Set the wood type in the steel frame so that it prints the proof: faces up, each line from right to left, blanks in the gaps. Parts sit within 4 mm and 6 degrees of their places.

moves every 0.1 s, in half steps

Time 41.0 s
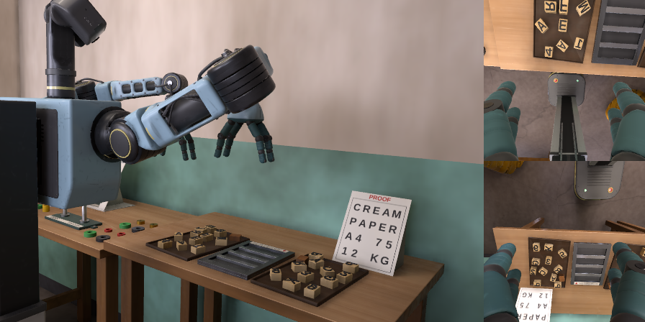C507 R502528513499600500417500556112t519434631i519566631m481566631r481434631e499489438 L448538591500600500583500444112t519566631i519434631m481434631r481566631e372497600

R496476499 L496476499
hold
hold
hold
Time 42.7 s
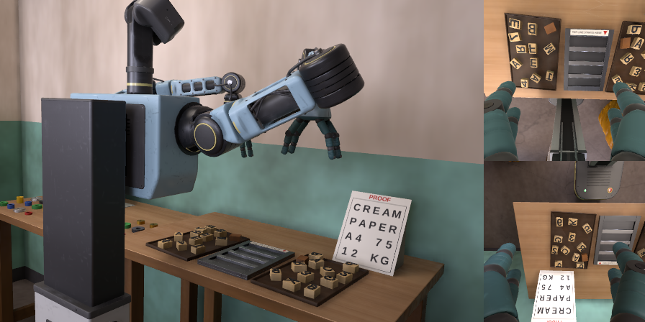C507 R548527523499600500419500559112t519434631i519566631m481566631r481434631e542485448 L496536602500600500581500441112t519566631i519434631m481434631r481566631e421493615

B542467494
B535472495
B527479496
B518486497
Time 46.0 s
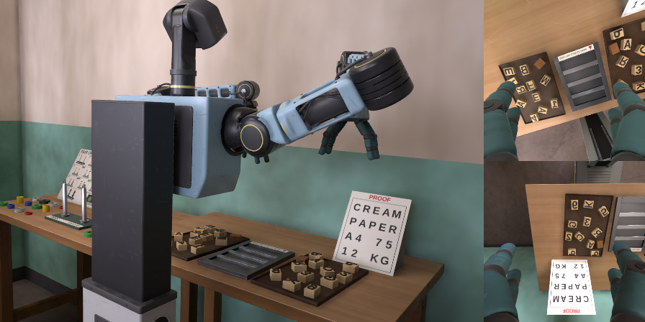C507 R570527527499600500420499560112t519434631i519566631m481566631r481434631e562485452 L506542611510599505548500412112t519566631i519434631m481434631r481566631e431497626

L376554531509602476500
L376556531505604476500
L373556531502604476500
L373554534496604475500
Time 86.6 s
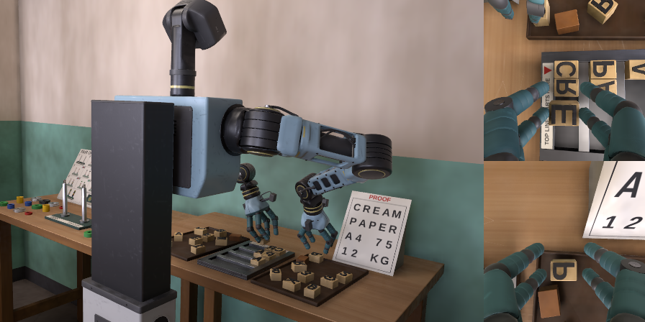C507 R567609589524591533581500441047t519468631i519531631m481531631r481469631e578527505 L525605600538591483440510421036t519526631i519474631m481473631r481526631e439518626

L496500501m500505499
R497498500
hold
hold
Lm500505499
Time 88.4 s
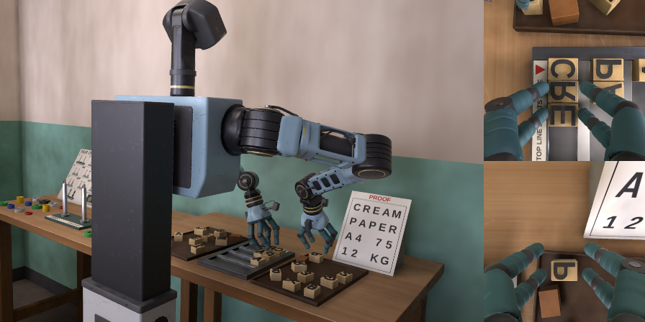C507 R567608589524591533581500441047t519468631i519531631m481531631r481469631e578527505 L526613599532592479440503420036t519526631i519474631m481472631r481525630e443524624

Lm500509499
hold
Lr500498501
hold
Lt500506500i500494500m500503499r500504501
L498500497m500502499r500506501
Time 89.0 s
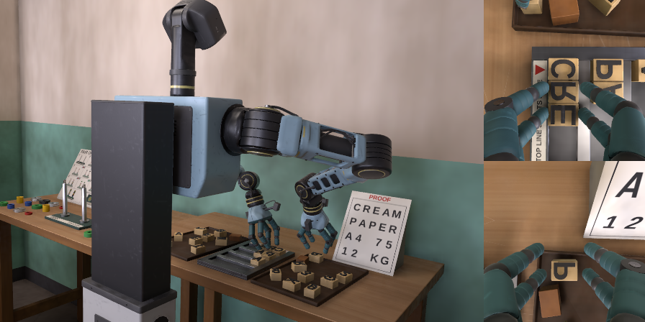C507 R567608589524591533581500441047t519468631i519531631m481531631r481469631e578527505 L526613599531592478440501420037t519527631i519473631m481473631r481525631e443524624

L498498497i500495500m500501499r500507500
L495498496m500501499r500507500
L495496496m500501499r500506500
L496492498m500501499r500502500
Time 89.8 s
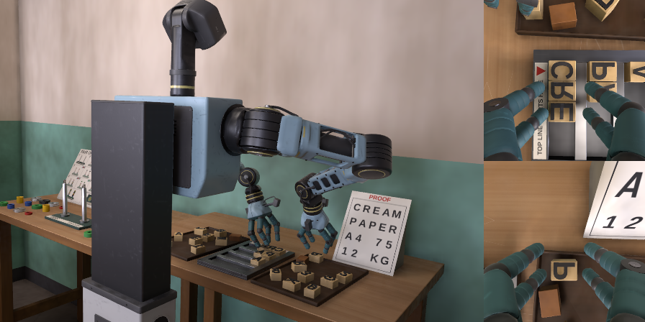C507 R567608589524591533581500441047t519468631i519531631m481531631r481469631e578527505 L525609599531592478440501420047t519532631i519469631m481472630r481532631e442521625

L422480494499508498500
L382486489497512500500
L352490487497514500500
L340494484497516500500
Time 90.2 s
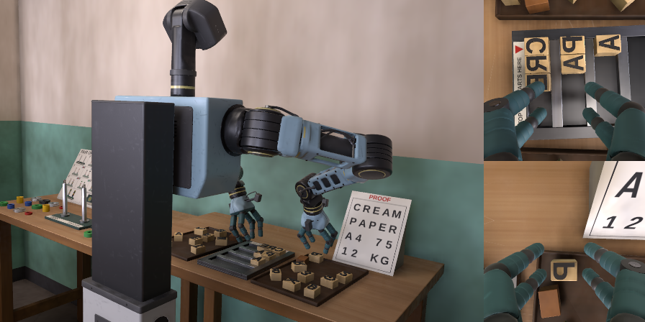C507 R567608589524591533581500441047t519468631i519531631m481531631r481469631e578527505 L507606598531592475435502424047t519532631i519469631m481469631r481532631e426516629

L338502482498518501500
L341508482497518502500e350520481
L362512484497514502500e359530469
L393514488497510502500e389528466
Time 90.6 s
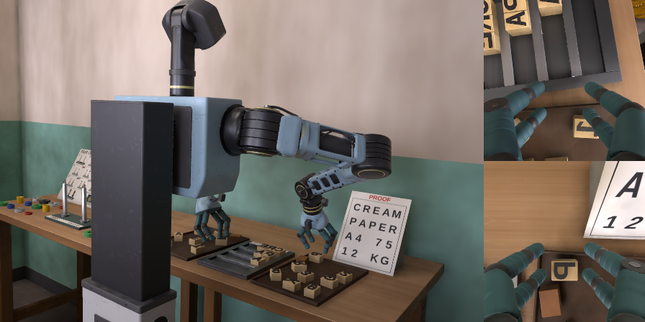C507 R566608589524591533581500441047t519468631i519531631m481531631r481469631e578527505 L480606595529591471428501431047t519532631i519469631m481469631r481532631e399518627

L431512492498508501500
L464508495
L488504497
hold
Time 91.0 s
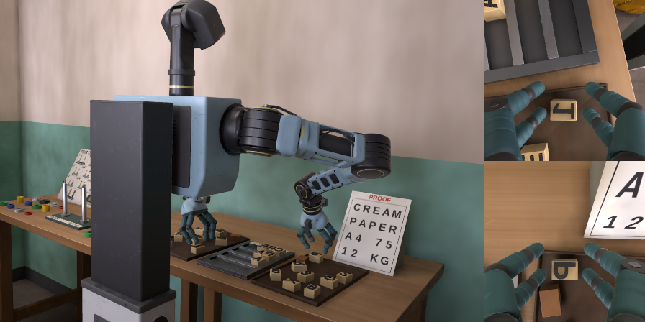C507 R566608589524591533581500441047t519468631i519531631m481531631r481469631e578527505 L471608594528591469426500433047t519532631i519469631m481469631r481532631e390520623

hold
hold
L499506498501500502500
L500516500
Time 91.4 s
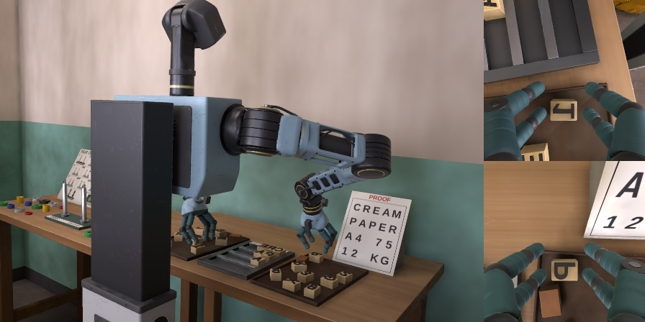C507 R566608589524591533581500441047t519468631i519531631m481531631r481469631e578527505 L471608594527591470426500433047t519532631i519469631m481469631r481532631e391520623

L500522500
L500522500
L499518498
L499512498
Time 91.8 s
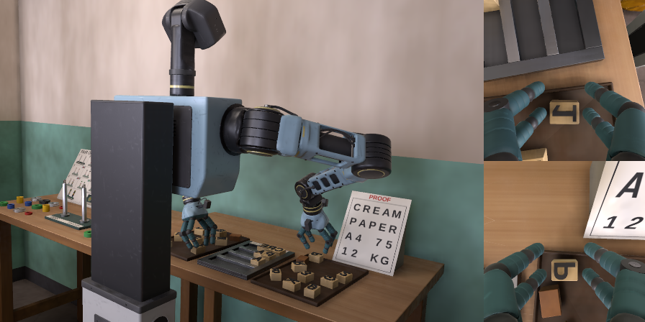C507 R566608589524591533581500441047t519468631i519531631m481531631r481469631e578527505 L471612594527591470425500433047t519532631i519469631m481469631r481532631e393521624

L499506498
hold
hold
L499500498
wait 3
L500500497
hold
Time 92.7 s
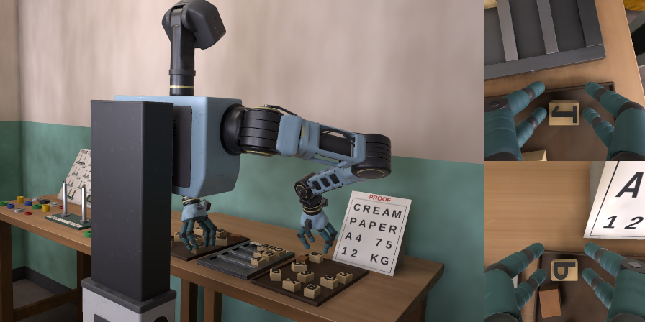C507 R566608589524591533581500441047t519468631i519531631m481531631r481469631e578527505 L471613594527591470426500433047t519532631i519469631m481469631r481532631e393522624

hold
L500498497
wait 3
L499500498t500495500i500505500m500505500r500495500
hold
L499502498t500495500r500495500
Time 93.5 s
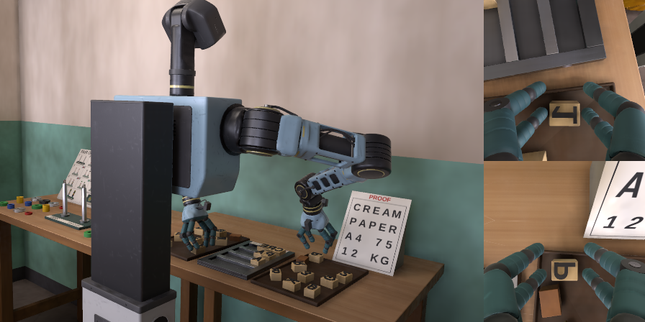C507 R566608589524591533581500441047t519468631i519531631m481531631r481469631e578527505 L471613594527591470426500433041t519529631i519471631m481471631r481529631e393522624

Lt500496499i500507499m500506499r500493499
Lt500490497i500516496m500515496r500484496
Lt500499500i500501500m500501500r500498500
L500498497
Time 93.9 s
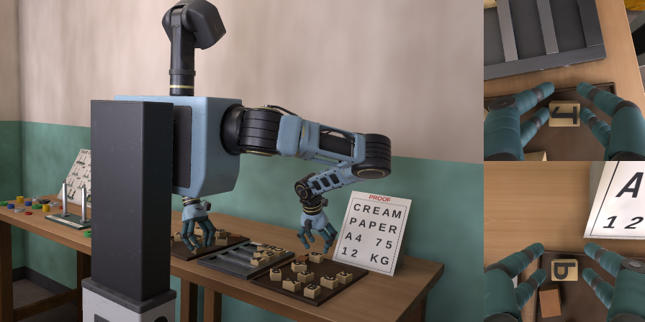C507 R566608589524591533581500441047t519468631i519531631m481531631r481469631e578527505 L471614594527591470426500433023t519521630i519482630m481474631r481526631e393522624

L500494497t500505501
L499484498
L499472498t500501500i500498500
L499462498m500502500
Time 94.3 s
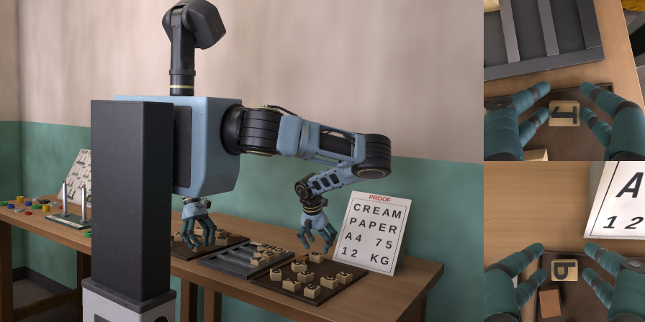C507 R566608589524591533581500441047t519468631i519531631m481531631r481469631e578527505 L471611594527591470426500433035t519526631i519475631m481473631r481527631e392521624

L499456498i500499500
L509458488500498500500r500498499
L525468471502496499500
L553480445503492498500m500503500
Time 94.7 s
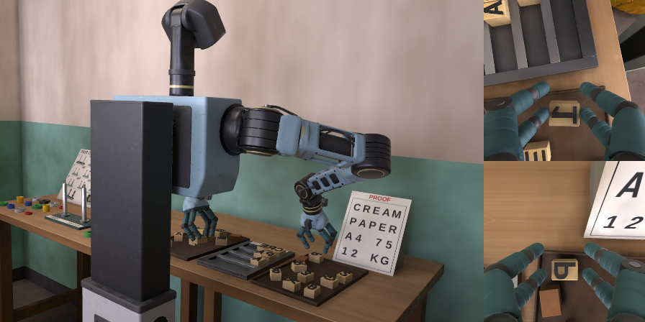C507 R566608589524591533581500441047t519468631i519531631m481531631r481469631e578527505 L473604592527592470426500432035t519526631i519474631m481473631r481527631e391519624

L583488417505488496500r500497499
L601490395505486494500
L611494385506486491500m500503499r500497500e655540516
L613500384506484491500
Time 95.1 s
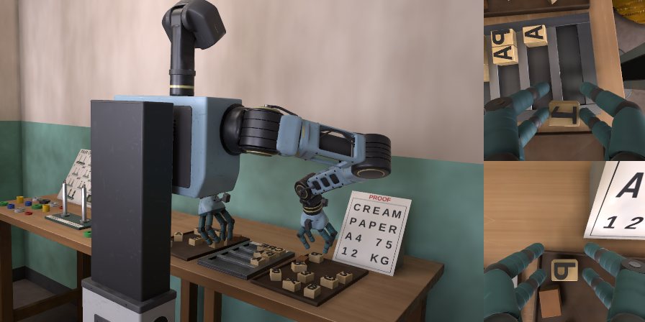C507 R567608589524591533581500441047t519468631i519531631m481531631r481469631e578527505 L489603576531592476432504427035t519526631i519474631m481473632r481527631e413524628

L610506387506484491500
L595508397504486492500m500503499
L574510422504490492500
L545510451
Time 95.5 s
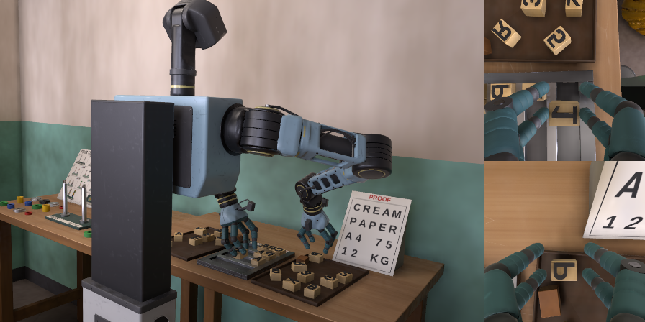C507 R567608589524591533581500441047t519468631i519531631m481531631r481469631e578527505 L507604559536591482438509422035t519526631i519474631m481473631r481527631e438534623

L520506477500496497500m500503499r500496499
L504502492
Lm500504499
hold
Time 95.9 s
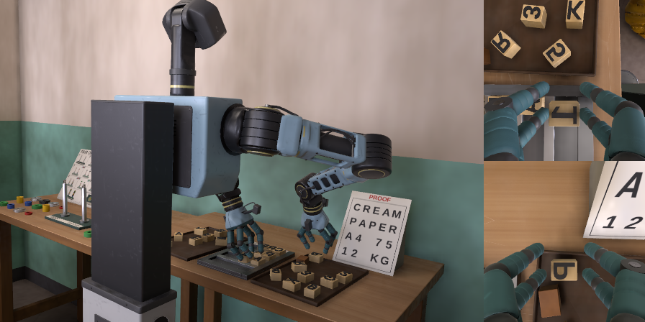C507 R567608589524591533581500441047t519468631i519531631m481531631r481469631e578527505 L510605556538591483440510421035t519526631i519474631m481473631r481527631e442536621

hold
hold
Lr500496499
L497500502
Lm500504500
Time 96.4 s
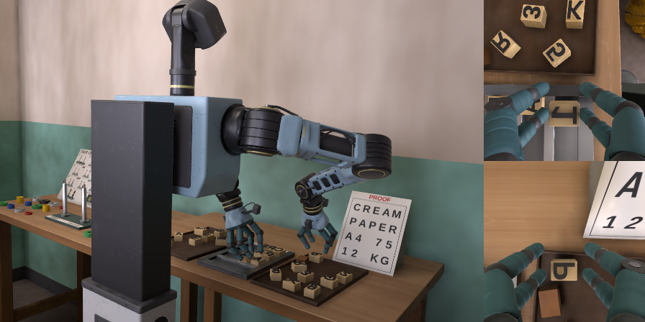C507 R567608589524591533581500441047t519468631i519531631m481531631r481469631e578527505 L510605556538591483440510421035t519526631i519474631m481473631r481526631e441536621

hold
Lm500505500
hold
Lm500505499r500496500
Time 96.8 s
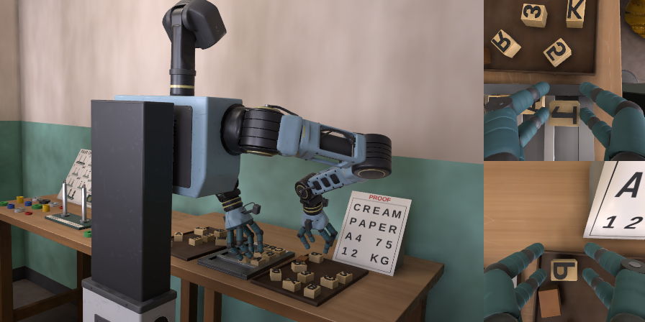C507 R567608589524591533581500441047t519468631i519531631m481531631r481469631e578527505 L510605556538591483440510421035t519526631i519474631m481474632r481526631e441536622

L499502498
R497506500 L498516497500500497500r500495500
R497514500 L499530496r500495499
R497520500 L499534496500500497500
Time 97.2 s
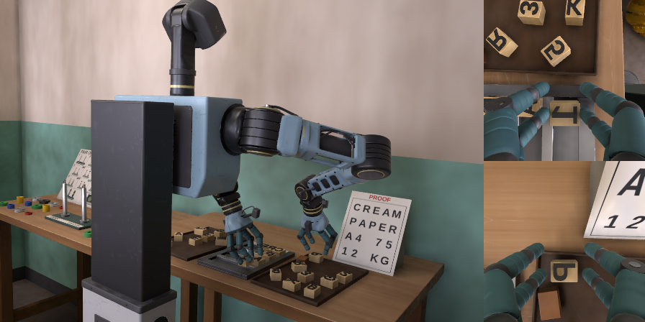C507 R567610589524591533581500441047t519468631i519531631m481531631r481469631e578527505 L510609556539591483440511421035t519526631i519474631m481474631r481527632e441538621

R497520500500502500500 L500526497500500497500
R497516500 L496516495r500495499
R497512500 L496508495498500501500
L496504495497500502500r500494499
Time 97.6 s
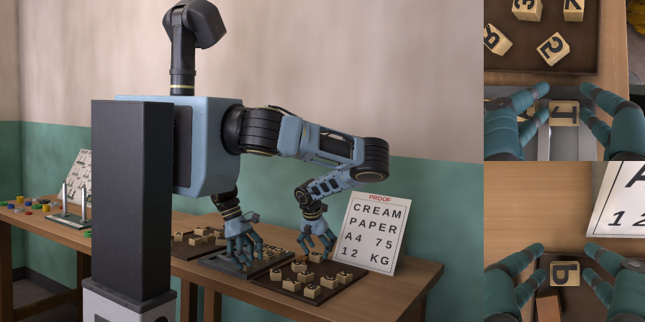C507 R566613589524591533580500441047t519468631i519531631m481531631r481469631e577529506 L510612555539590482440511421035t519526631i519474631m481473631r481526631e441540620

R499502498 L499506498494500505500
L500508500492500506500m500506498
L501508502490500507500
L501506502492500506500m500507498r500497499
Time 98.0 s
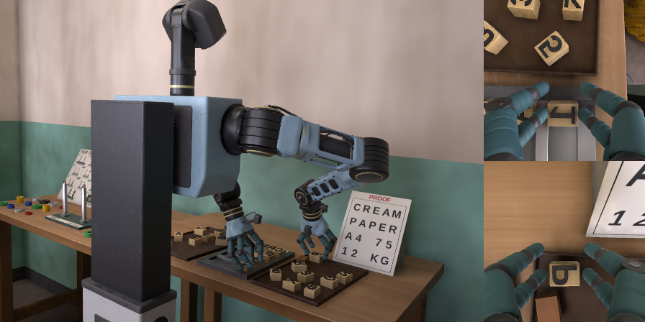C507 R567613589524591533580500441047t519468631i519531631m481531631r481469631e577529506 L510613555535591478439504421035t519526631i519474631m481472631r481525631e441540620

Lm500508498
hold
hold
Lm500508499
Rt500505500i500495500m500495500r500504500 L499502498t500506500i500494500m500503499r500503500
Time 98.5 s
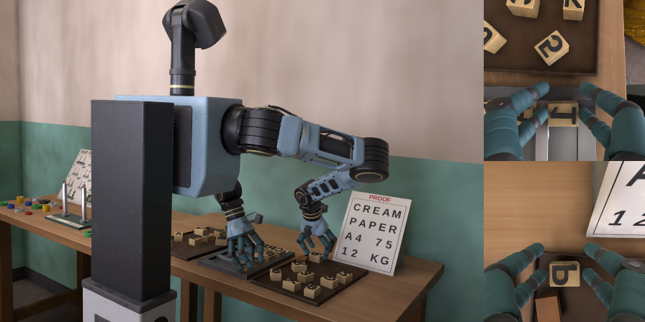C507 R567613589524591533580500441047t519468631i519531631m481531631r481469631e577529506 L511613555534591476439502421035t519526631i519474631m481473631r481525631e441539620

Lm500502499r500504500
R497500500t500505500r500504500 L498500497t500505500m500501499r500506500
Rt500504499i500495499m500494499r500505500 Lm500501500
Rt500510497i500485496m500484495r500515496 L496498495m500500501r500506501
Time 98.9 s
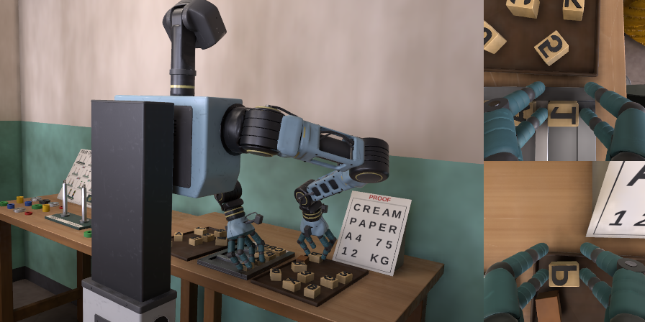C507 R567614589524591533580500441035t519474631i519526631m481526631r481473631e577529506 L511613555534591477439502421046t519531631i519469631m481471630r481529630e441539620

R499496498t500501500i500499500m500499500r500502500 L498494497r500506501
R499492498t500498501 L497490500m500499500
R499478498 L497478500r500502500
R497466500i500504501 L494468502r500499500
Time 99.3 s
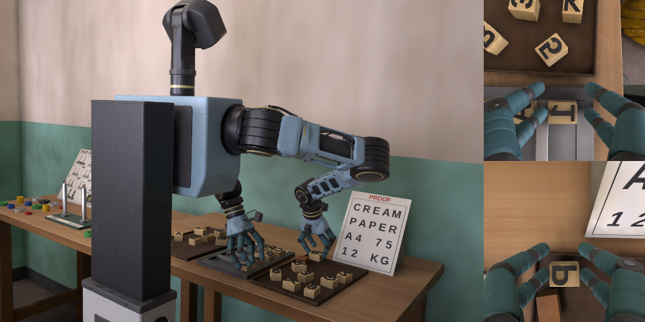C507 R567611589524591533580500441034t519475631i519525631m481527631r481473631e577529506 L510610555535591477439503421046t519531631i519469631m481470631r481533631e441539620

R497456500 L478470514m500498500
R494454499500502500500r500502500 L456478531500502500500
R480464500500516500500m500498499 L421486558
R460476500501534502500r500503500 L391488578498502501500r500499500e372450537
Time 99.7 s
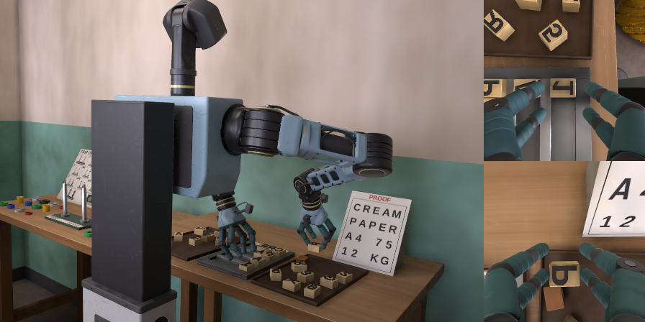C507 R565604589525591532577501436035t519474631i519526631m481527631r481473631e578526505 L501606562535591476439503421047t519531631i519469631m481469631r481532631e433534625

R428484502504562502500e481512557 L370492591500504503500
R403488501504586502500r500503500 L366496594
R387492500507600502500 L366498594500504503500
R383496498507606502500m500497500 L367500593e317460453
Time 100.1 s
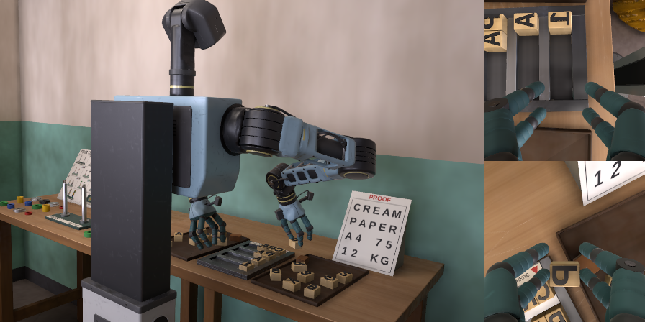C507 R549603589537591518535504406035t519474631i519526631m481527631r481474631e573530517 L478605579534591475437502422047t519532631i519469631m481469631r481532631e403524627

R380500498507606502500 L368502590500504503500e322470427
R379502496506606501500r500503500 L368504590e337478405
R379506496506604498500e404544585 L368508590501504504500e367478400
R385512497506598498500m500496499e405520580 L374512585501504504500e399482406
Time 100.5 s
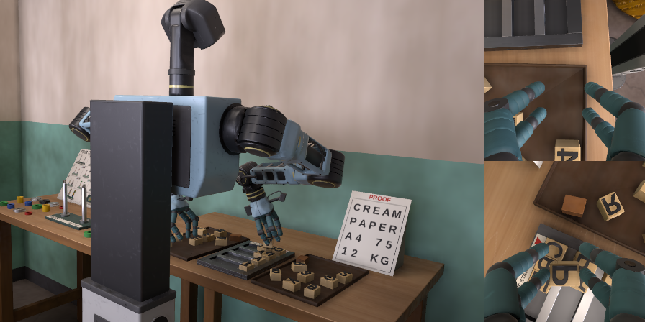C507 R527603588541591494470508405035t519474631i519526631m481527631r481474632e558539534 L454606596532591474436501424047t519532631i519469631m481469631r481532631e372519611

R405512497506580498500e423500564 L399512569e432488431
R433510498506558498500r500503499e445488547 L429510549500502503500
R465506497504532499500 L461508527
hold
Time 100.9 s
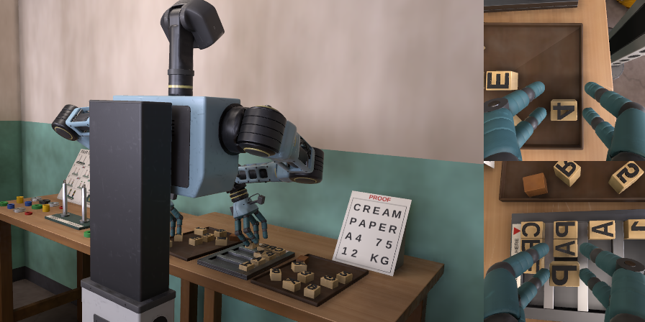C507 R515605588539591483440511420035t519474631i519526631m481527631r481473632e547539543 L442608604532591473435501424047t519532631i519469631m481469631r481532631e363517601

Rr500504499
hold
Rm500496499r500504499
hold
hold
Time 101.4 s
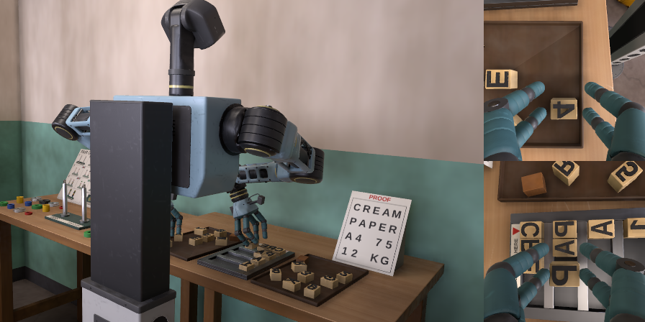C507 R515605588539591483440511421035t519474631i519526631m481526631r481473631e546538544 L442608604531591474435500424047t519532631i519469631m481469631r481532631e362517601

R503500498
L502498496
hold
hold
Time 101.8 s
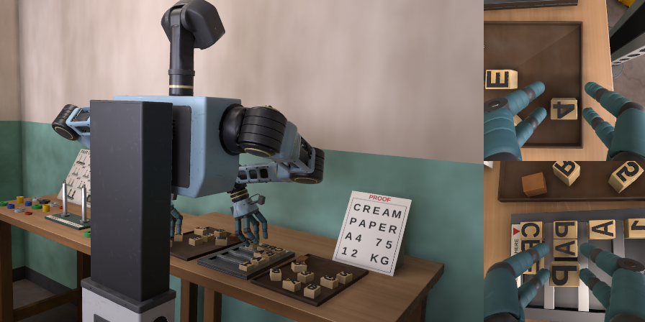C507 R515605588538591483440511421035t519474631i519526631m481526631r481473631e547538543 L442608604531591474435500424047t519532631i519469631m481469631r481532631e363517601

Rr500505499
Rr500505498
Rm500495500
R502508496 L500502497
R506522495501496502500 L502510496
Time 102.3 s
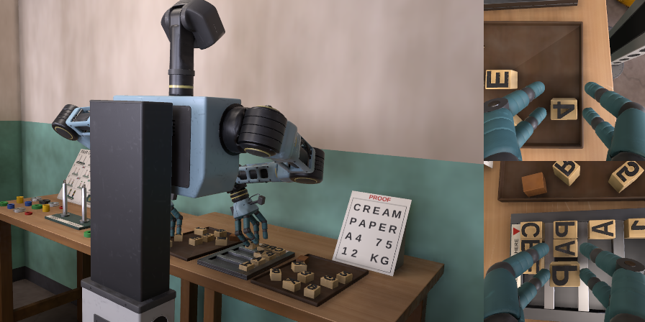C507 R515606588538591484440511421035t519474631i519526631m481527631r481474631e547539543 L442608604531591474435500424047t519532631i519469631m481469631r481532631e363517601

R508532497m500495499 L503518498500498500500
R506530495 L503520498
R504522495 L502518499
R500510493498500501500r500505500 L500514497
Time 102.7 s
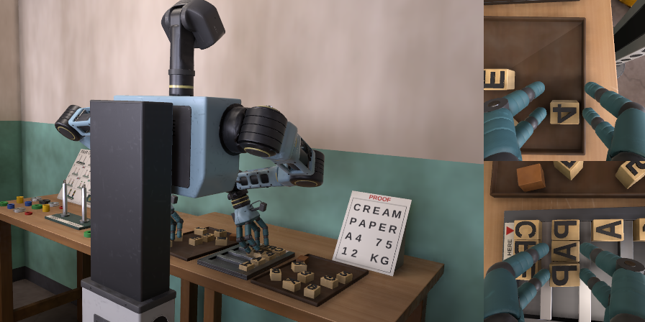C507 R517611588538591484442511420035t519474631i519526631m481527632r481474630e547541543 L443612604531591474435500424047t519532631i519469631m481469631r481532631e364518603

R498506494497500502500 L500510497
R499504496495500504500m500494498
R502506496493498508500
R504506499492500509500
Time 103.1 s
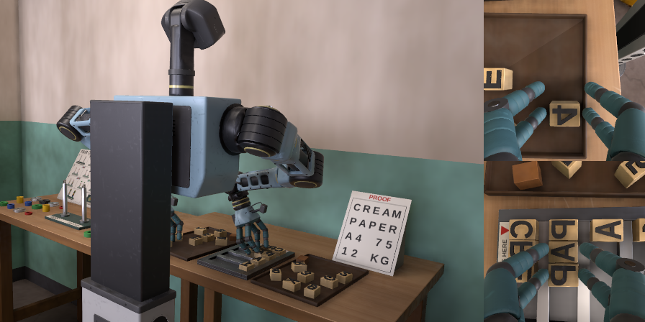C507 R516612587536591482441507419035t519474631i519526631m481525631r481472632e546541542 L443613604531591474435500424047t519532631i519469631m481469631r481532631e365518604

R504506499490500507500m500496499 L499498496
Rm500497499r500507499
Rr500508498
hold
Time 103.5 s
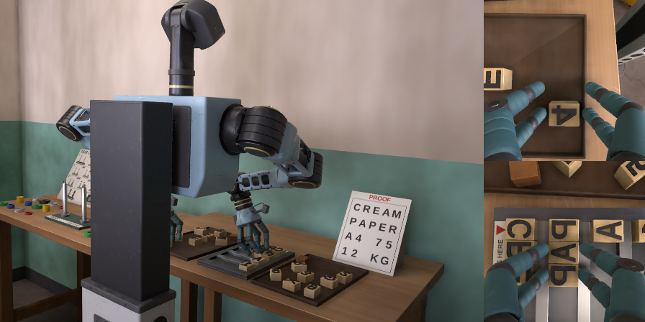C507 R517613587533592478441502419035t519474631i519526631m481525630r481473631e546541543 L442613604531591474435500424047t519532631i519469631m481469631r481532631e365518604

R502500496m500497500
Rr500508498
Rt500494500i500506500m500504500r500502499 Lt500495500i500505500m500505500r500495500
R499498496m500505500r500501499 L500500497
Rm500506500r500500499 Lt500495500r500495500
R499498496r500500499 Lt500492498i500512497m500512497r500488497
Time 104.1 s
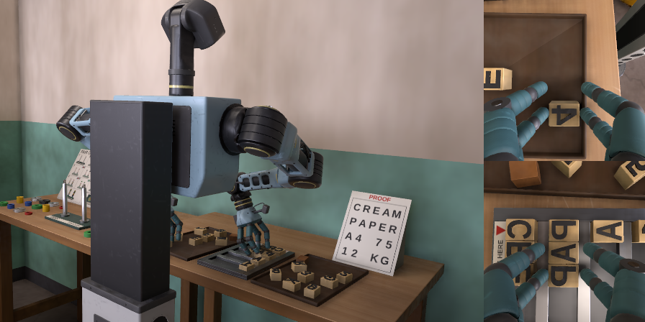C507 R517613587533592478441502419045t519469631i519530631m481529631r481472631e546541543 L442613604531591474435500424038t519527631i519473631m481472631r481528631e365518604

R499496496 L500498497t500499500i500501500m500501500r500498500
R499492496r500499500 L500496497m500501500
R500484497 L500486497i500496501
R500472497 L500472497
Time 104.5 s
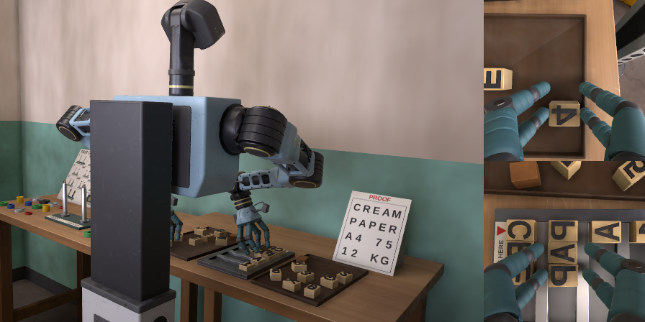C507 R517612587533592478441502419047t519468631i519531631m481531631r481471630e546541542 L442613604531591474435500424035t519526631i519475631m481473631r481527631e365518604

R508468494r500498501 L500460497
R519474485 L500454497r500498500
R538484471500502500500 L512460499500490500500m500502500
R559490458500504500500 L533472497498470501500
